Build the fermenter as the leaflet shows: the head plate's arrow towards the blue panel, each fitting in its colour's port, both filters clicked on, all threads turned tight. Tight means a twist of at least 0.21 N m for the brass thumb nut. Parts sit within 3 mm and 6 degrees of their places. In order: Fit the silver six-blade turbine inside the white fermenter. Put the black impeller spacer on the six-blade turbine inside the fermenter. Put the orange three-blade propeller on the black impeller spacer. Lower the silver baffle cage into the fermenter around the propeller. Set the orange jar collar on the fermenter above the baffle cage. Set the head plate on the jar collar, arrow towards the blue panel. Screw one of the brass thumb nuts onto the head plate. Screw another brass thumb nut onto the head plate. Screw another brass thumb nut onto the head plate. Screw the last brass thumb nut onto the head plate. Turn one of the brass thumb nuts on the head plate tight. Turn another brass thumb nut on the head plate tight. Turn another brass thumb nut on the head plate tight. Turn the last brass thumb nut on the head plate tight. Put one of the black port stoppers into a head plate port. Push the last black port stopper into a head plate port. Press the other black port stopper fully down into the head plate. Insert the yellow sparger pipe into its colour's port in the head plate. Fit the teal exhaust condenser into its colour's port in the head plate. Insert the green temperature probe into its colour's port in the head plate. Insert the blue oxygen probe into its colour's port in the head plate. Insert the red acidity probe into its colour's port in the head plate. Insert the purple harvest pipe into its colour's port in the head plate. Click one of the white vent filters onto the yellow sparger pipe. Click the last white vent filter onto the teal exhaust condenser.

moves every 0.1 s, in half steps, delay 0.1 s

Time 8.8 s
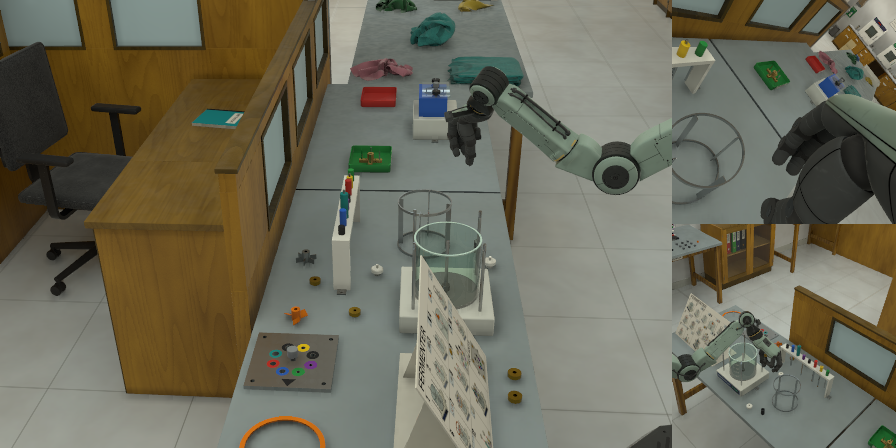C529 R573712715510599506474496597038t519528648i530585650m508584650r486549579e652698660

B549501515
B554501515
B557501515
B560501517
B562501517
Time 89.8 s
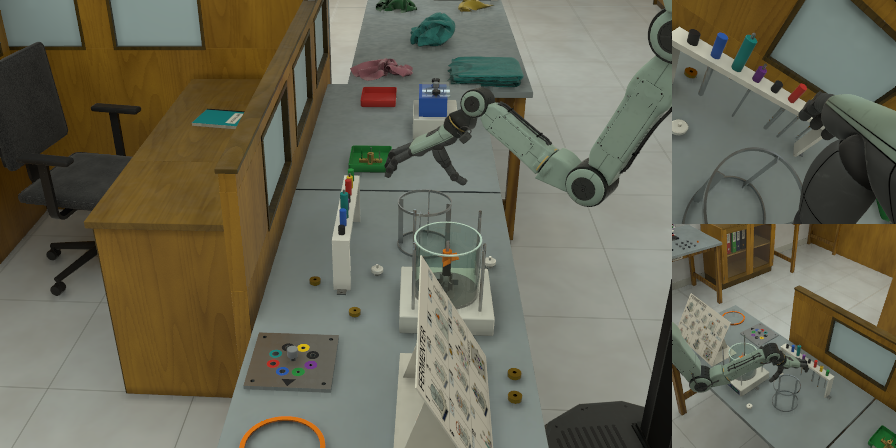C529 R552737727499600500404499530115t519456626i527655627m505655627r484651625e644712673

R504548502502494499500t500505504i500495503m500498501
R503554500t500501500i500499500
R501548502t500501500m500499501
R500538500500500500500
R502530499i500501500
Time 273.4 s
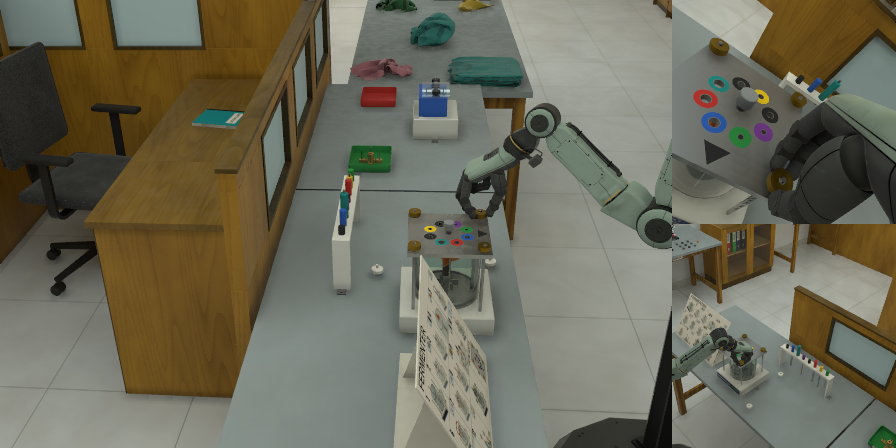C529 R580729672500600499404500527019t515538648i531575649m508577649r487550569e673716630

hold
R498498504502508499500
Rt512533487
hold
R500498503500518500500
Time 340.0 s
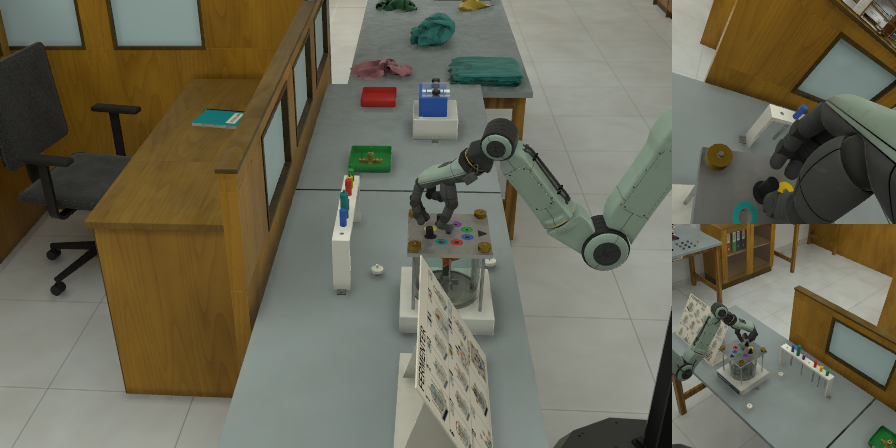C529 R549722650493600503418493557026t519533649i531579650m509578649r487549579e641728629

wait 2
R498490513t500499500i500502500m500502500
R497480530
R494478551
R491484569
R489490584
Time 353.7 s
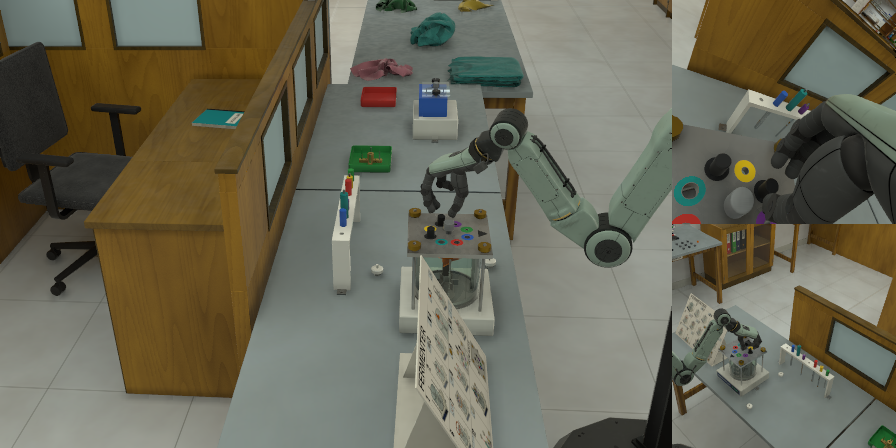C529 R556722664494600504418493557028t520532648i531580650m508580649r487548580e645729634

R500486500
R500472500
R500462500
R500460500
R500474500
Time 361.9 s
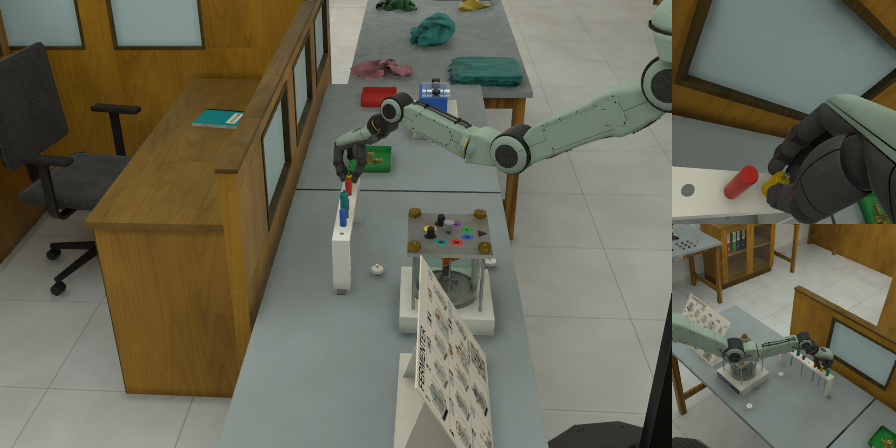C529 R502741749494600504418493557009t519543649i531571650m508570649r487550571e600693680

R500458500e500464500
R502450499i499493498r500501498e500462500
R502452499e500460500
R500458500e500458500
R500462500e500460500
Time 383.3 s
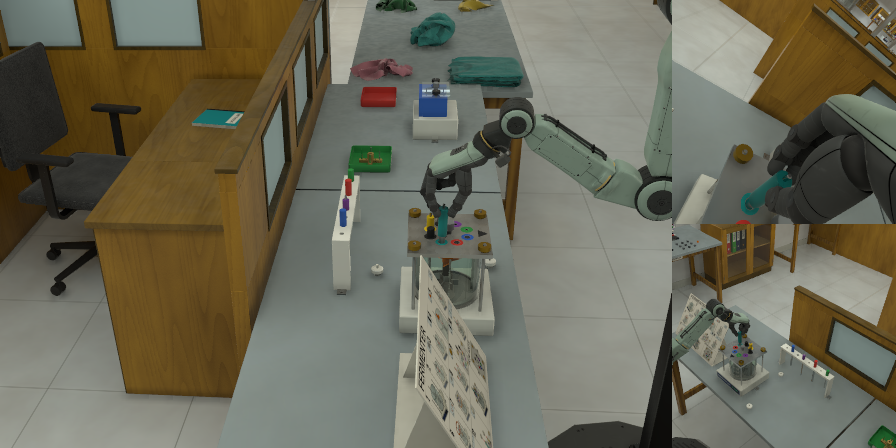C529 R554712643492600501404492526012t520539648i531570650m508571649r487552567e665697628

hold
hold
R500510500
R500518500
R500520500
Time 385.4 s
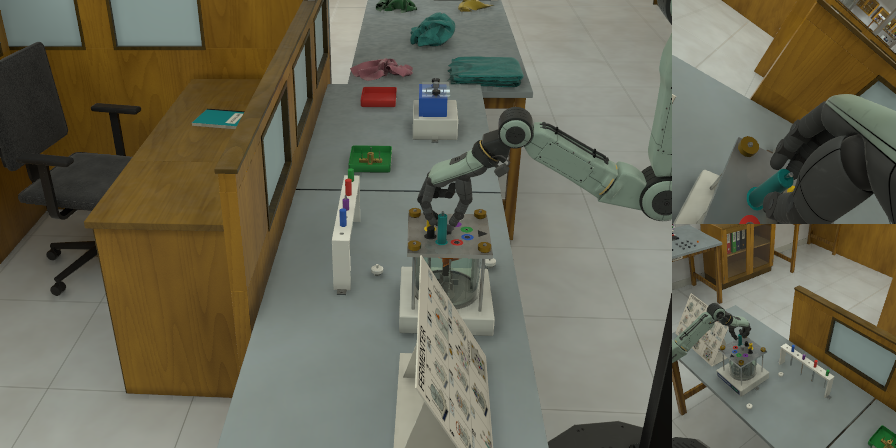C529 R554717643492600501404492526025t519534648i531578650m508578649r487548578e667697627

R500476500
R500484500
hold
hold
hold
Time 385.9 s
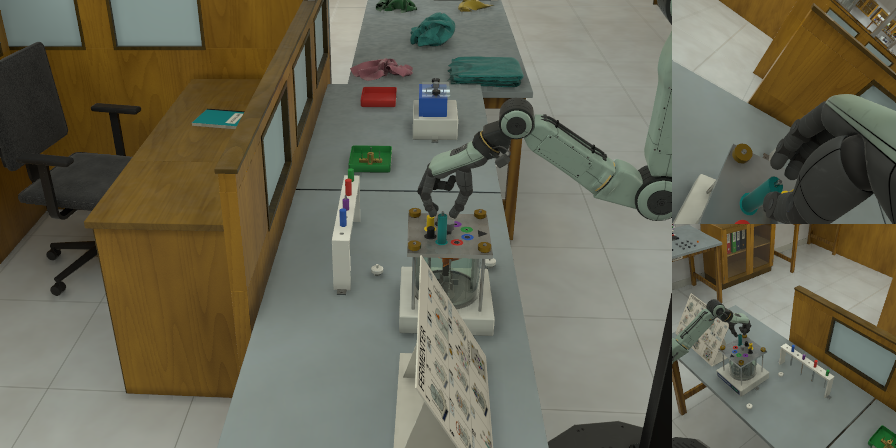C529 R554712643492600501404492526025t519534648i531578649m508578649r487549580e665697628

R492482518500502500500t500498500i500502500m500502500
R482464537500506500500
R470460563500510500500
R463468585502512499500
R458474595502512499500
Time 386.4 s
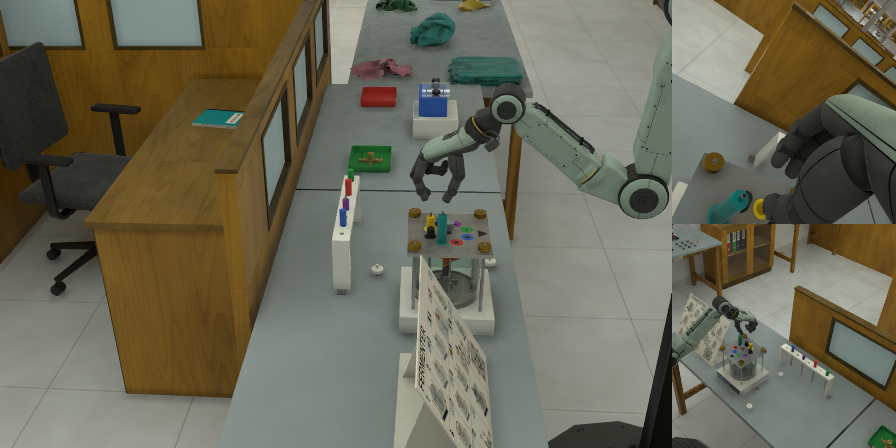C529 R549706654492600501405492531028t519532649i531580649m508580649r487549580e657696630

R457476596500512500500
R458478598500512500500
R458480598501512502500
R457482596503514500500
R458482595503514500500
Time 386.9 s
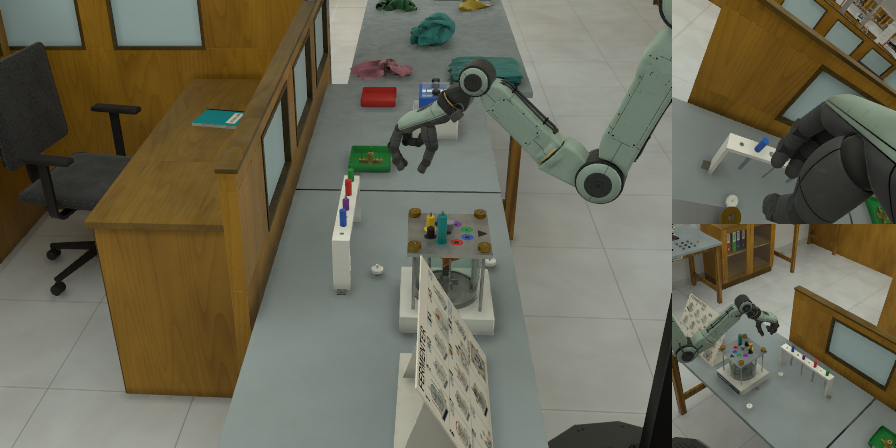C529 R538700681493600502409493541028t519532649i531580649m508580649r487549580e638692640

R458482595503512500500
R457482596501512502500
R458482598501514502500
R458480598503514500500
R457480596503512500500
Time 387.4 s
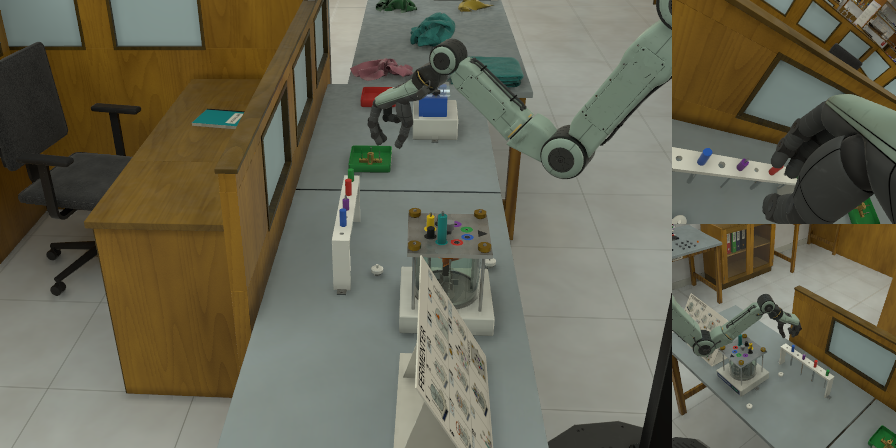C529 R526695707494600502415494552028t519532649i531580649m508580649r487549580e622684653

R457482593501512502500
R457482596501514502500
R457482596503514500500
R457482596503512500500
R457482593503512503500
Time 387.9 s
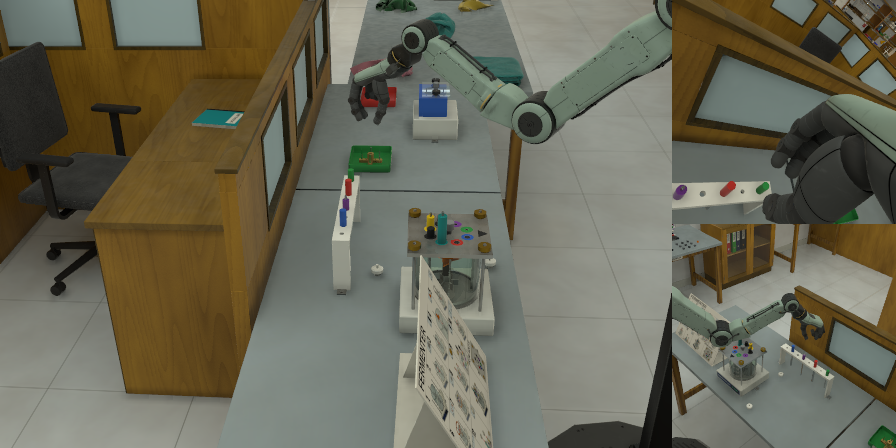C529 R514690734496600503422495562028t519532649i531580649m508580649r487549580e609669669

R460484588503512503500
R463484580501510502500
R467486566503510500500
R474490555504508502500
R484494533
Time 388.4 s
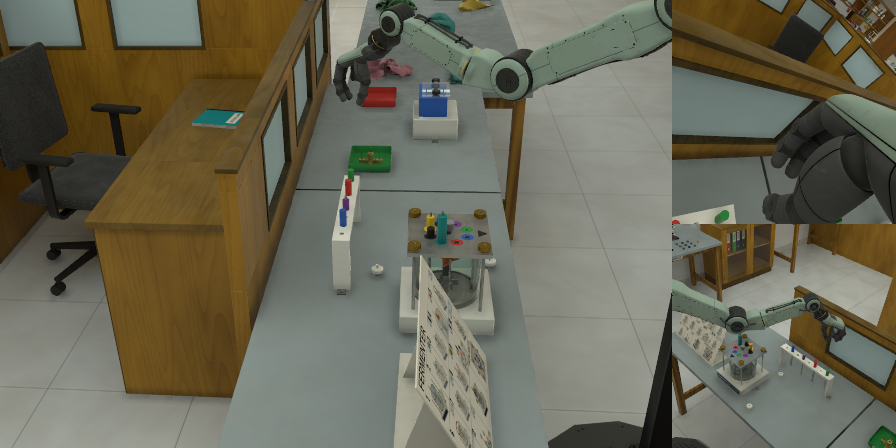C529 R504686756496600504428495569028t519532649i531580649m508580649r487549580e598649682

R492498509501502502500
hold
hold
hold
hold
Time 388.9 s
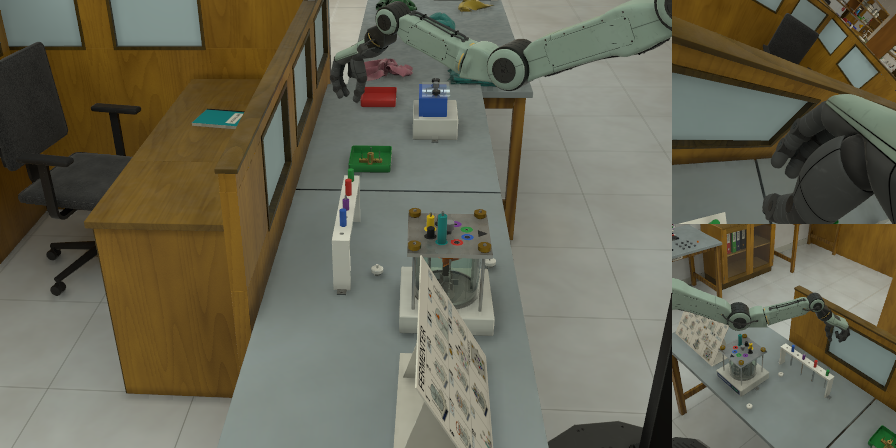C529 R503685759495600504429494570028t519532649i531580649m508580649r487549580e596644685

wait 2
R499500498
hold
R500500500
hold
R500502500
R500508500e502508499
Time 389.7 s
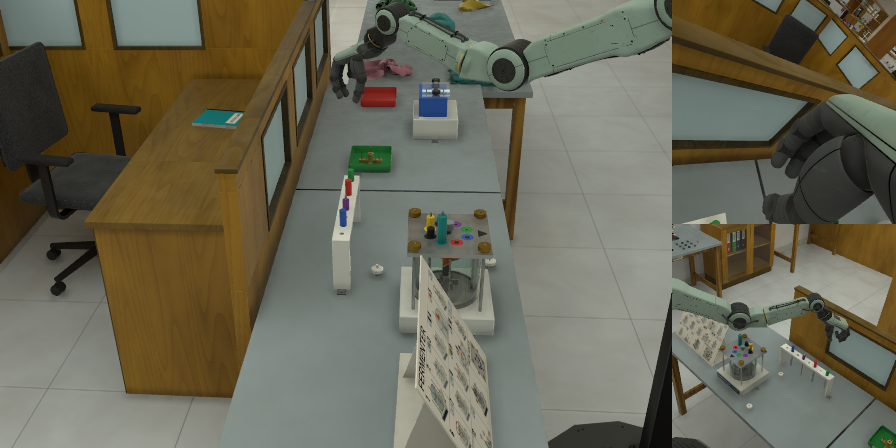C529 R503685759495600505429493570028t519532649i531580649m508580649r487549580e596644685

R500520500e502522499
R502532499e502534499
R500542500e502540499
R500552500e502544499
R500550500e502544499
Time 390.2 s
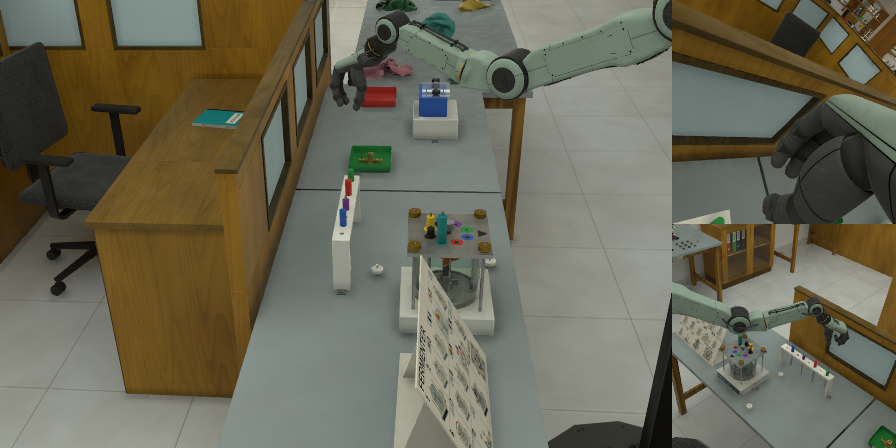C529 R503692759495600505429493570028t519532649i531580649m508580649r487549580e596650684

R500542500e502544499
R500540500e500544500
R499544498e502546499
R499544498e502546499
R500544500e502546499
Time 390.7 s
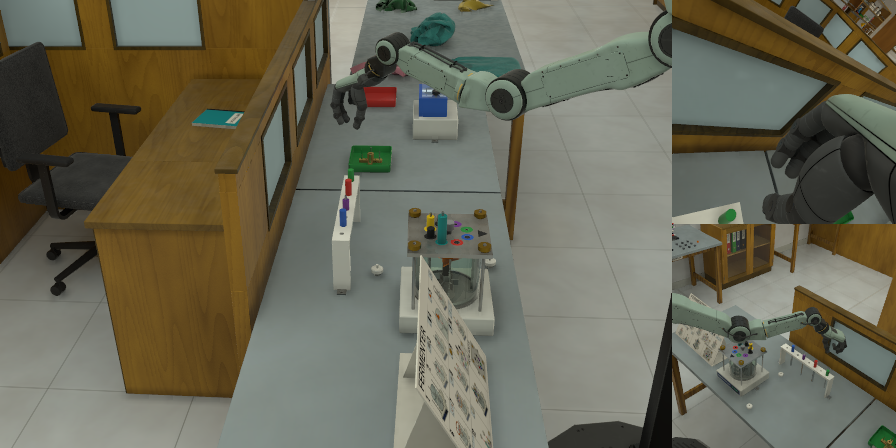C529 R503706759495600505429493570028t519532649i531580649m508580649r487549580e596663684

R500544500e502546499
R500544500e502546499
R500542500e502546499
R500544500e502546499
R500542500e500544500
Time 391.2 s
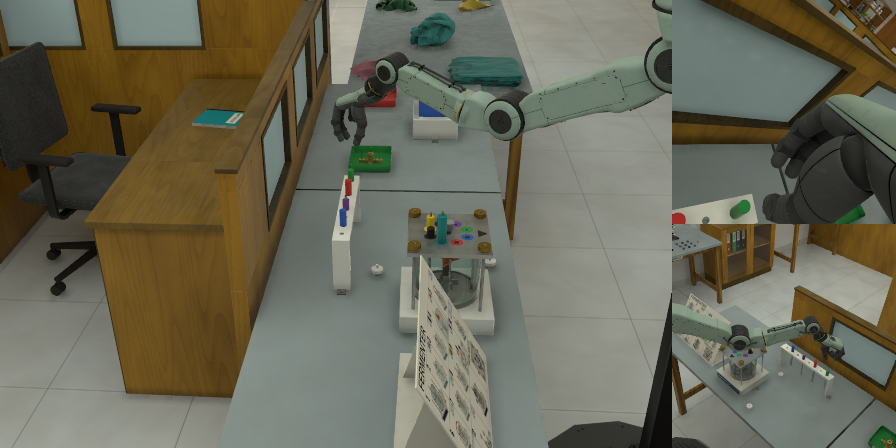C529 R503718759495600505429493570028t519532649i531580649m508580649r487549580e596675684

R500532500e500542500
R500518500e502528499
hold
hold
hold
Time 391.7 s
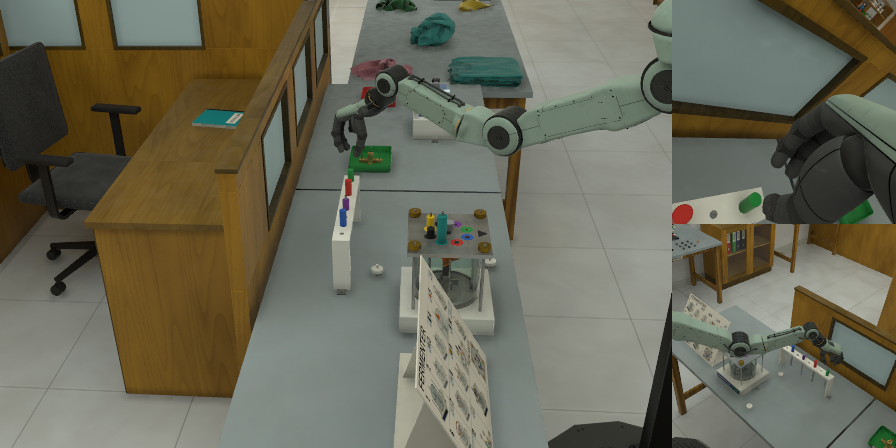C529 R503725759495600505429493570028t519532649i531580649m508580649r487549580e596684685

hold
R500506500
R502526499
R503548500
R503554500
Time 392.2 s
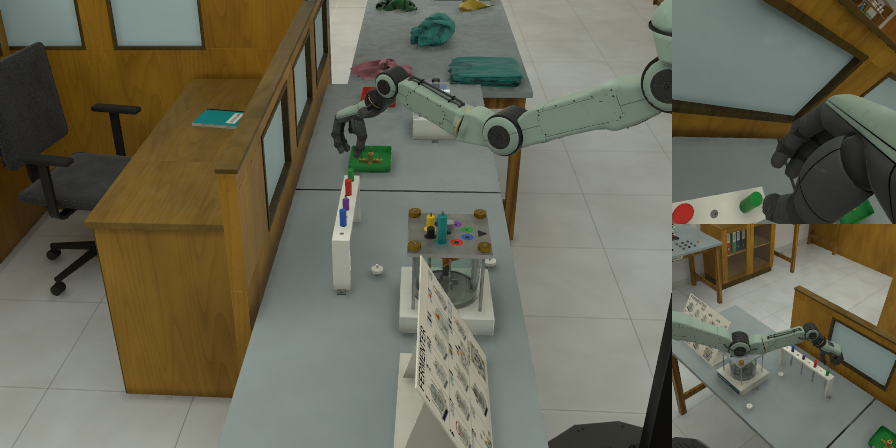C529 R503727759495600505429493570028t519532649i531580649m508580649r487549580e596684684

R500546500501500502500
R500538500
R502530499t500502500m500499500
R500522500t500504500i500497500m500497500
R500518500
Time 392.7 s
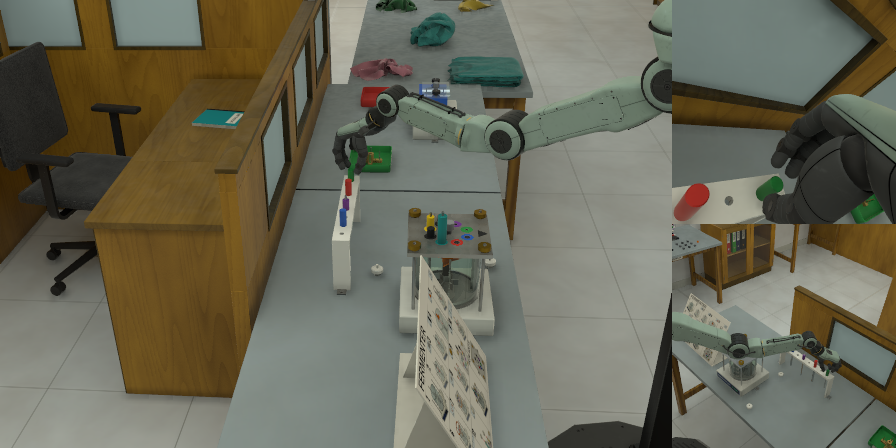C529 R503739759495600505429493570028t519533649i531580649m508580649r487549580e597686684

R500508500t500502500i500497500
Rt500503499i499500500r500500499
Rt500500501i500500501r500499500
Rt500501500i500501500
Rt500504499i500498499m500498499r500500499
Rt500502500i500497500m500498501r500501500
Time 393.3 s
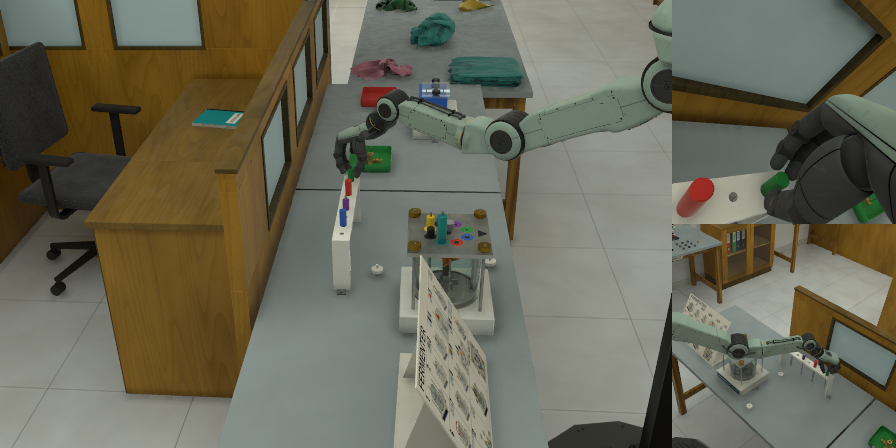C529 R503741759495600505429493570020t520538648i531577649m508577649r487548579e597686684

Rt500504500i500497500m500496500
Ri500497501m500497501r500500501
Rt500504500i500496500m500495500
Rt500504500i500496500m500495500
Rt500501500i500495500m500495500
Rt500503499i500499499m500499499
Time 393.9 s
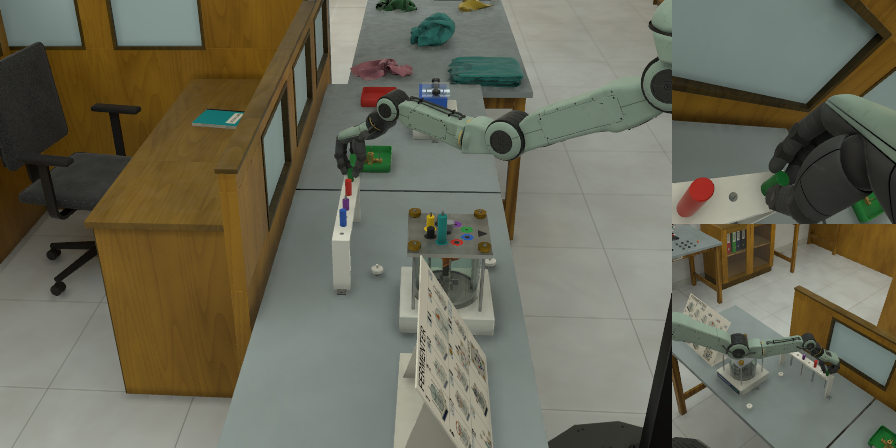C529 R503741759495600505429493570011t520541649i531573650m508571650r487548580e597686684

Rt501508497i499497498m500498498r500500497
Rt501513496i499496498m500496497r500500496
hold
R500500500i499494499r500500496
Rm499495498
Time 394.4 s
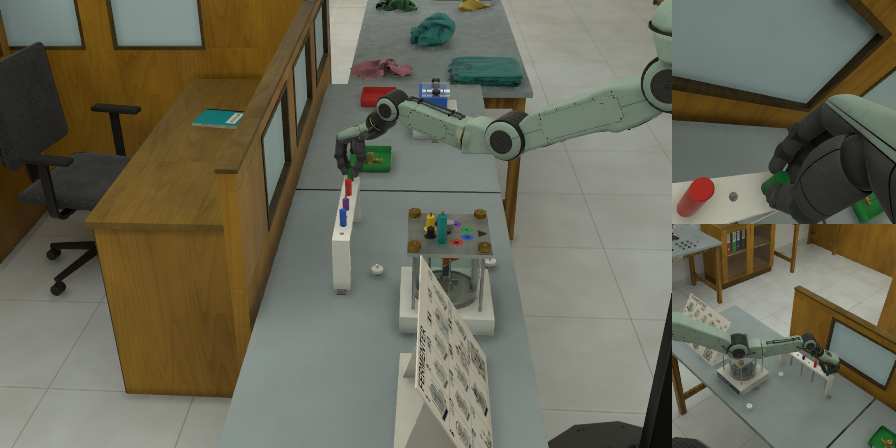C529 R503742759495600505429493570009t520543648i531572650m508571649r487549576e597686684

Rr500500497
Rr500501497
hold
Ri499495498r500501497
hold
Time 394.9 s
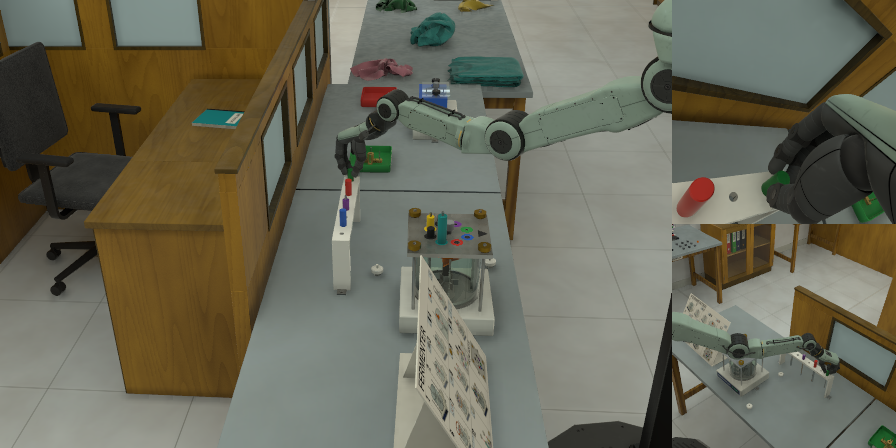C529 R503742759495600505429493570009t520543648i531571650m508571649r487549572e597686684

Rr500501497
R500498500
hold
Rr500501499
hold
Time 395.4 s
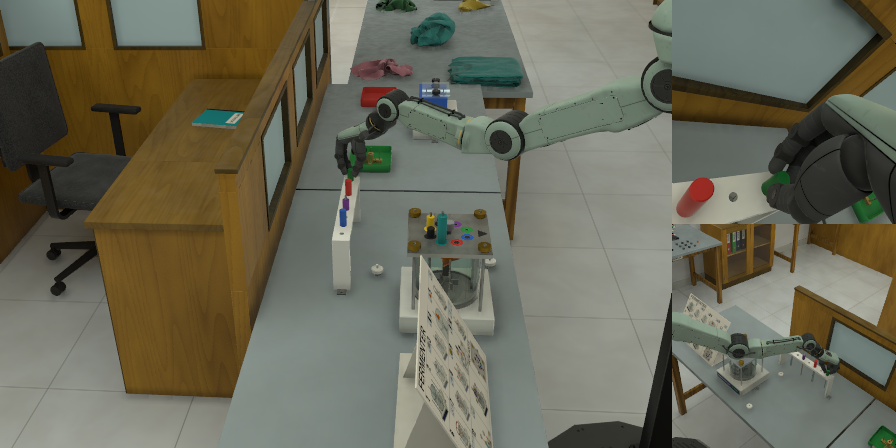C529 R503742759495600505429493570009t520543648i531571650m508571649r487551568e597686684

hold
R500496500
R500488500e500488500
R500476500e500474500
R502464499e500462500
R502454499e500458500
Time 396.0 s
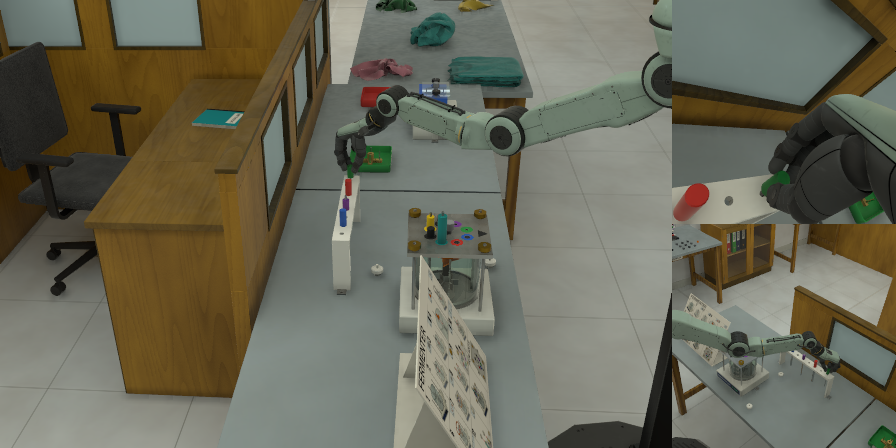C529 R503738759495600505429493570008t520543648i531571650m508571649r487551567e597683684

R500444500e500456500
R500448500e500458500
R500454500e500458500
R500460500e500458500
R500460500e500458500
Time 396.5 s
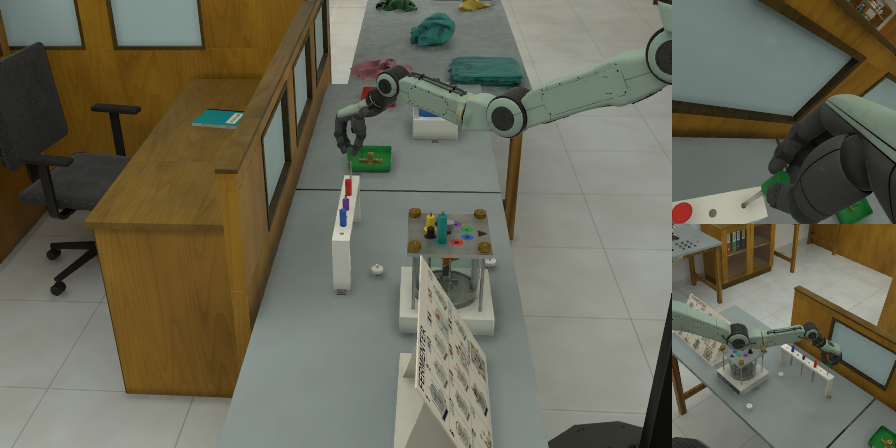C529 R503724759495600505429493570008t520543648i531571650m508571649r487551567e597672684

R502458499e500458500
R502456499e500456500
R500456500e500456500
R500458500e498458501
R500460500e500458500
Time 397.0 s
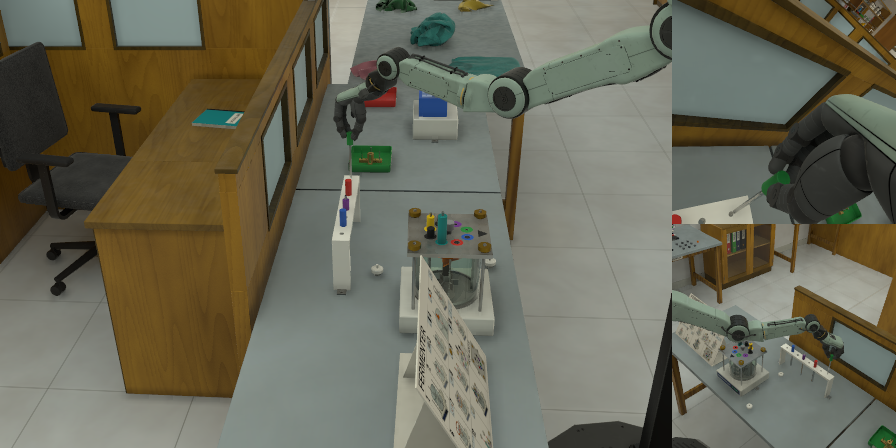C529 R503712759495600505429493570008t520543648i531571650m508571649r487551567e597660684

R500458500e500458500
R500458500e500458500
R500464500e500458500
R502478499e500464500
Re500484500
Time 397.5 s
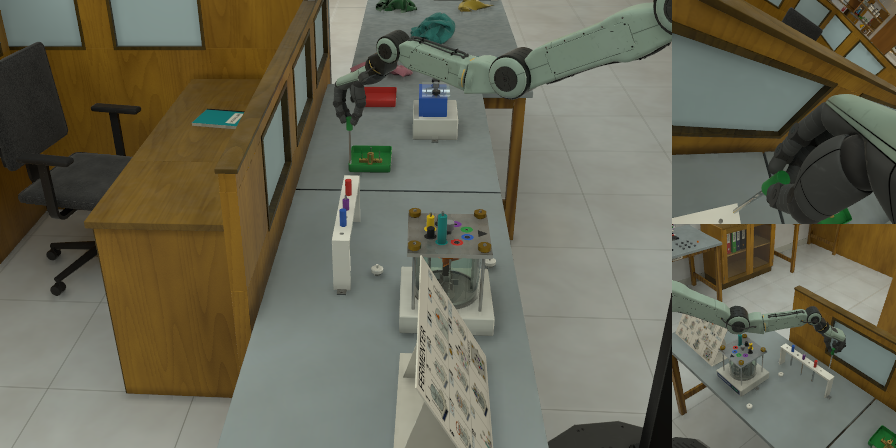C529 R503702759495600505429493570008t520543648i531571650m508571649r487551567e597648684

hold
R499500498
hold
hold
R513494481
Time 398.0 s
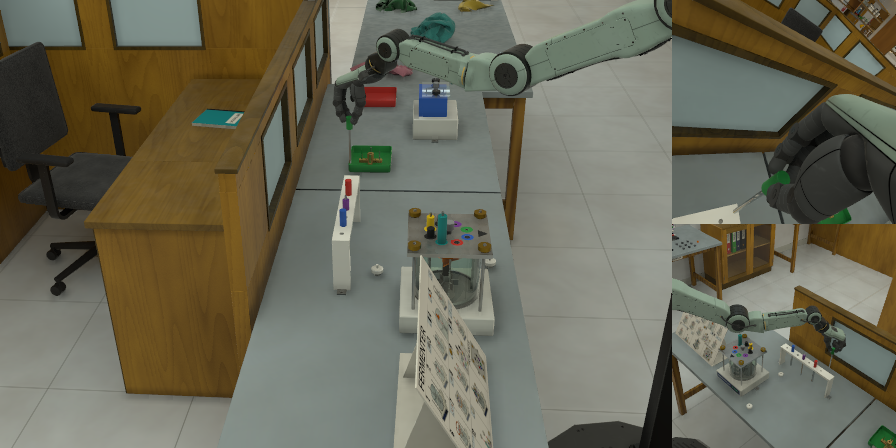C529 R503702759495600505429493570008t520543648i531571650m508571649r487551567e597646684

R524492463500502500500
R532492451
R535488446500504500500
R539490442
R543490436499502498500
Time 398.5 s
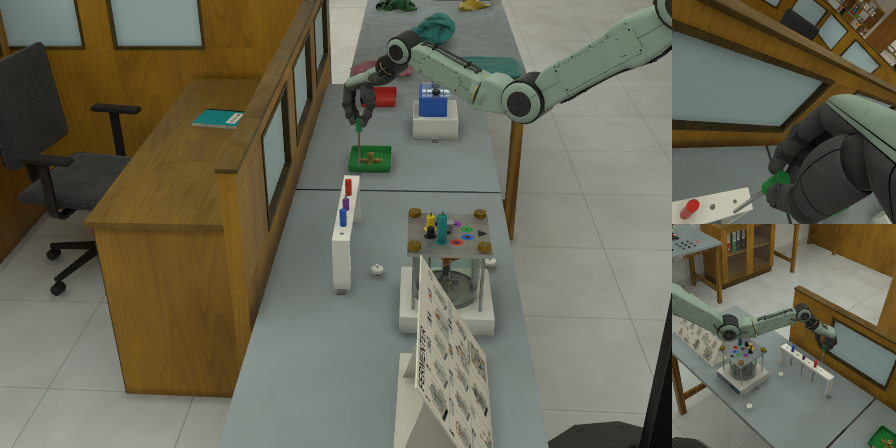C529 R510700748494600506431492572008t520543648i531571650m508571649r487551567e604660676

R546488428499504498500
R551486421499504498500
R555486414499504498500
R557484410499504498500
R559484409497504497500
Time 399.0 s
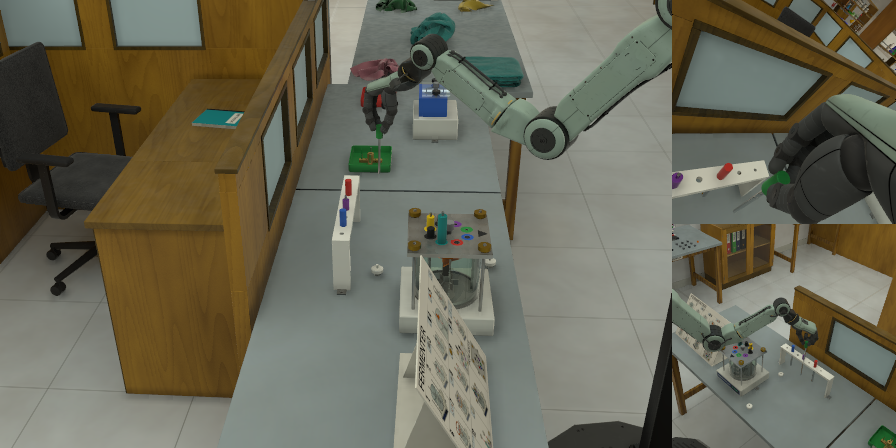C529 R524696727494600506433492574008t520543648i531571650m508571649r487551567e615676662

R559484409497504497500
R559484409499504498500
R559484409499504498500
R559484409497504497500
R559486409497504497500
